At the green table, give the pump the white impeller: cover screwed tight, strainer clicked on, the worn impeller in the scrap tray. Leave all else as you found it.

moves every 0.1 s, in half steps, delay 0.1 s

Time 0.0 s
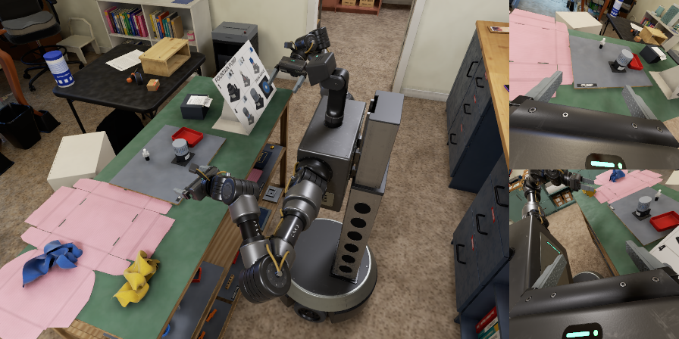C544 R522672552450549428419503558110e569676652 L439697453435543562565489575110e502687354

hold
R500496500 L500498500
R500488500e500490500 L500490500e500490500
R500478500e500478500 L500478500e500478500
R500468500e500466500 L500466500e498466501
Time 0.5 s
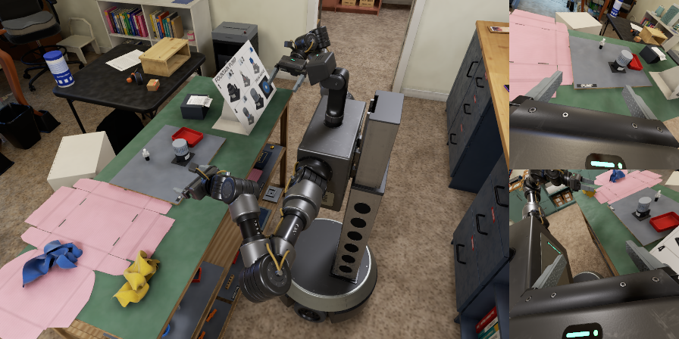C544 R522670552450549428419503558110e569676652 L439696453435543562565489575110e502686354

R500458500e500458500 L500456500e500456500
R500448500e499450498 L500446500e506442499
R500444500e496448497 L500444500e509438500
R502450499e497452499 L500450500e504446500
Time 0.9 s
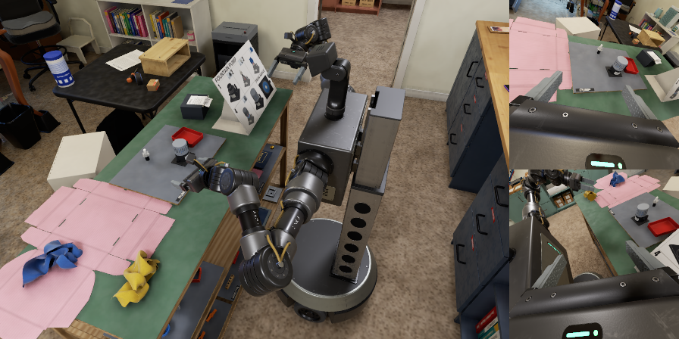C544 R522661552450549428419503559110e569667652 L439686453435543562565489575110e503677354

R502456499e500456500 L500456500e500456500
R500456500e500456500 L500456500e500458500
R500458500e500458500 L500458500e500460500
R500460500e500458500 L501460502e498460501
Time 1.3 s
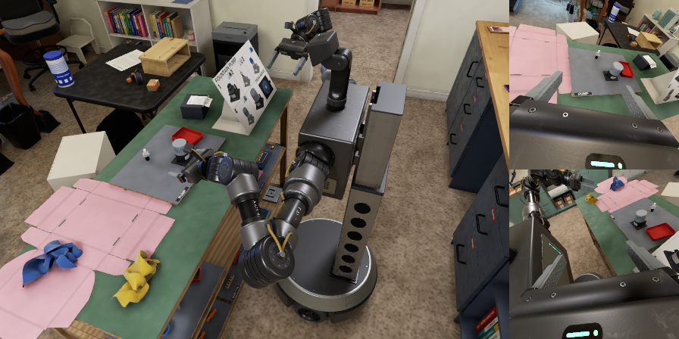C544 R522652552450549428419503559110e568658652 L439677452435543562565489575110e503667354

R500458500e500458500 L501458502e500458500
R500458500e500458500 L500458500e500456500
R500456500e500456500 L500456500e500456500
R500454500e500456500 L500454500e500456500
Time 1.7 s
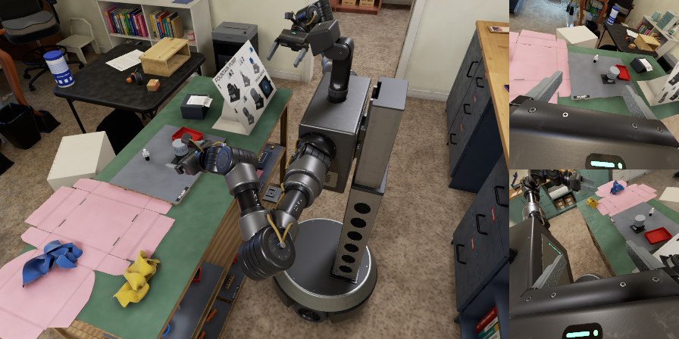C544 R522643552450549428419503558110e568649652 L439669453435543562565489575110e503658354

R500460500e501460502 L500460500e498462501
R500458500e500458500 L500458500e500460500
R500460500e501458502 L500460500e500460500
R502454499e500456500 L502454499e502454499
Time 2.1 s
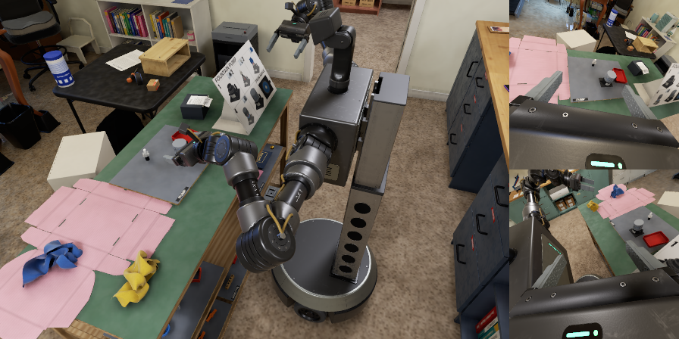C544 R522634552450549428419503559110e568641652 L439660453435543562565489575110e503650354

R502456499e500458500 L502456499e500458500
R500460500e500460500 L500460500e498462501
R500464500e501462502 L500462500e498464501
R500462500e501460502 L500460500e498460501
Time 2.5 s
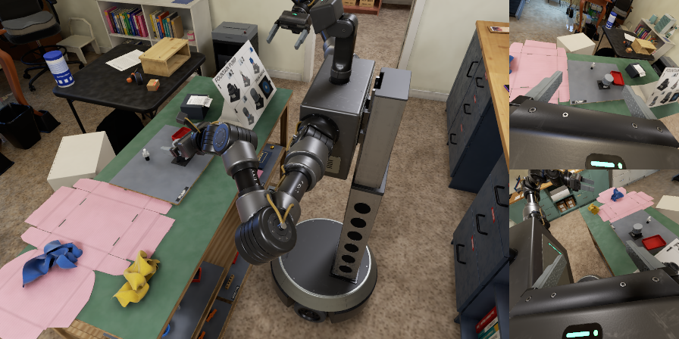C544 R522625552450549428419503558110e568630652 L439651453435543562565489575110e503639354

R501462502e504460503 L500464500e494468501
R501470502e504468503 L500472500e489480501
R500484500e503480501 L500484500e494490501
Le498496501
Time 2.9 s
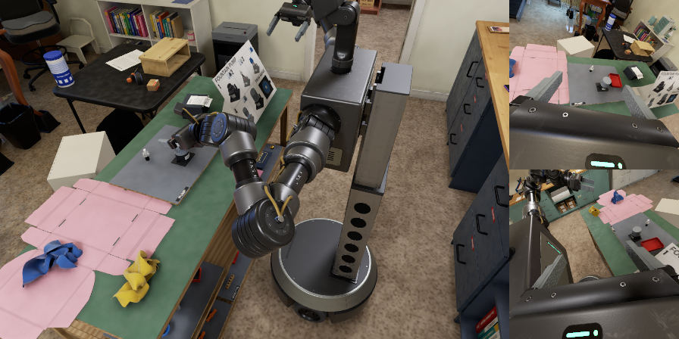C544 R523620552450549428419503558110e569625652 L439645453434543562565489575110e502635354

hold
L500498500
hold
hold
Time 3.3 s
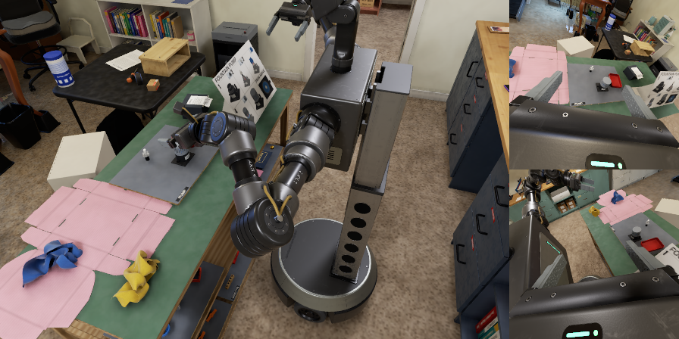C544 R522620552450549428419503558110e569624652 L439645453435543562565489575110e502635354

R500498500
B500500503
B500500509
B500500517
B500500524
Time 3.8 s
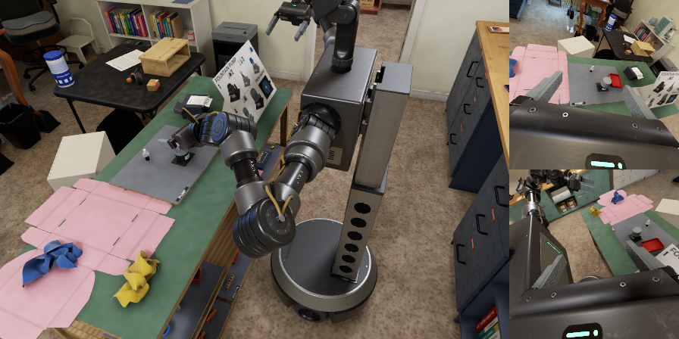C544 R522619552451549428418503558110e567624652 L439645451434543562564489576110e503634353

L501500497e506494499 B500500531
B500500537
B500500543
L502498499 B500500550
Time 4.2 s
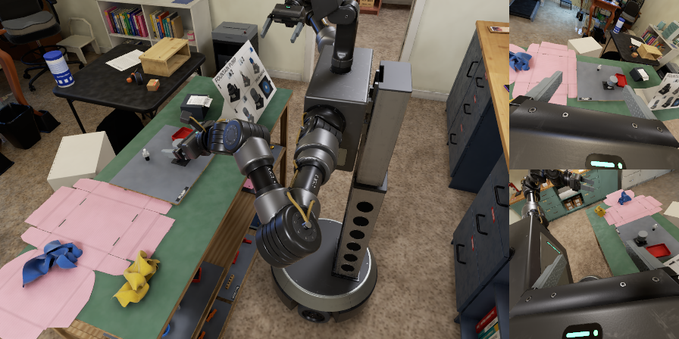C544 R517619546457549424414503550110e554624651 L444645439429543555557489581110e517634347

R499500498 Le504496500 B500500556
B500500561
L501500497 B500500565
Le503498501 B500500569
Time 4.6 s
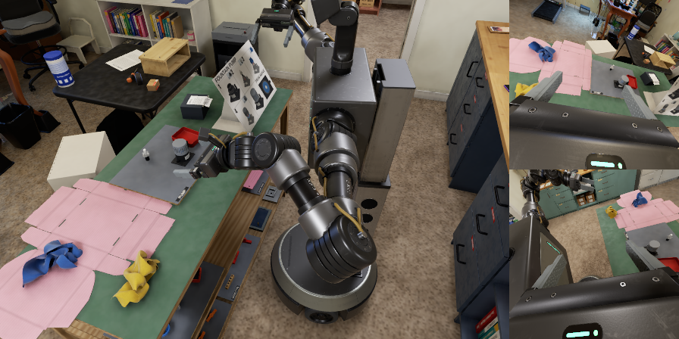C544 R509619536470549418407503536110e528624644 L455645418421543543543489590110e542633339

B500500575
B500500578
B500500581
B500500583
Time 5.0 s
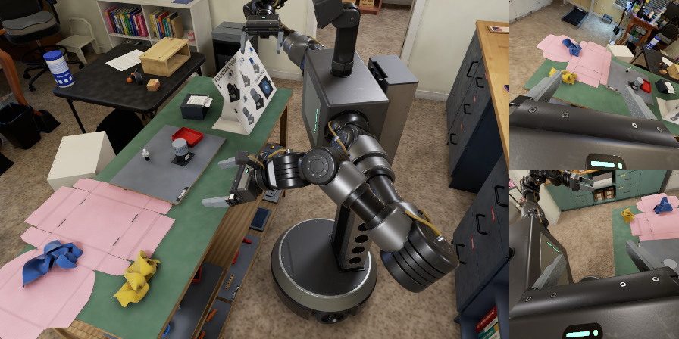C544 R502619520489549413401503515110e497624630 L474645393413543525523489597110e577633335

Le507494501 B500500585
B500500585
L502498499 B500500586
B500500586
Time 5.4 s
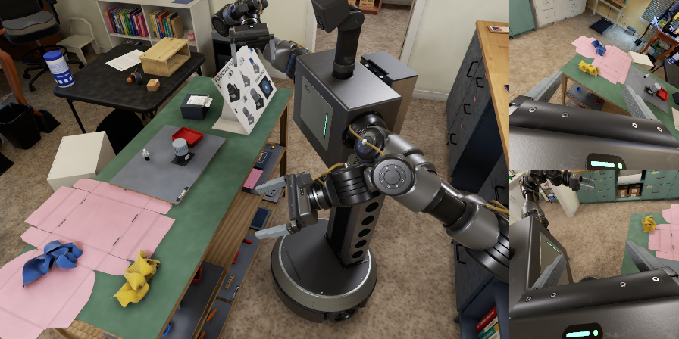C544 R498619500511549413401503490110e466624606 L503645370410543503498489599110e617632340

B500500586
B500500584
B500500582
B500500578
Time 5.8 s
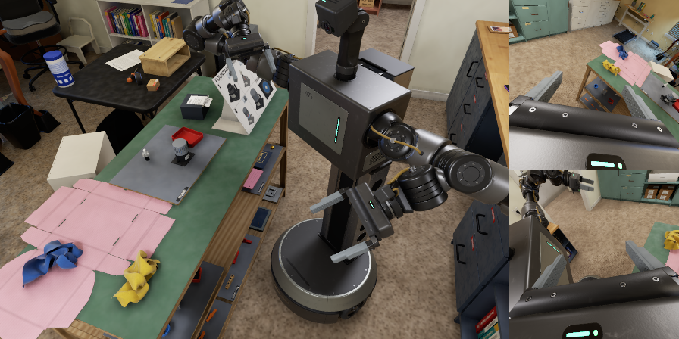C544 R500619480532549419406503465110e442624574 L537645355412543480473489596110e655632355

B500500576
B500500573
B500500569
Le499502498 B500500563
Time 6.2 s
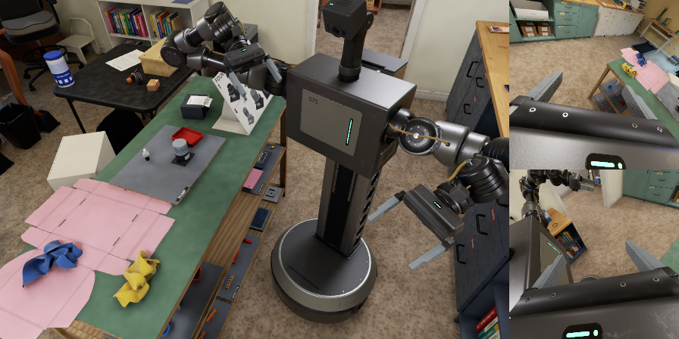C544 R505619462550549428417503444110e427624541 L570645350419543460452489587110e685632376

L498500501e498502496 B500500558
Le498502496 B500500553
B500500546
Le499502498 B500500540
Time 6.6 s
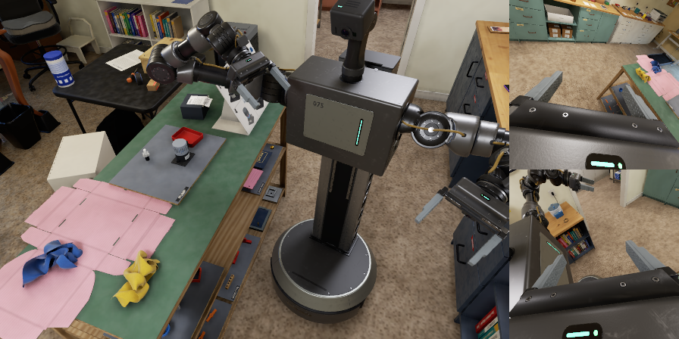C544 R512619450562549438428503431110e422624513 L595645350427543447437489577110e704633396

Le498504496 B500500534
L498500501 B500500527
Le498502496 B500500520
B500500513
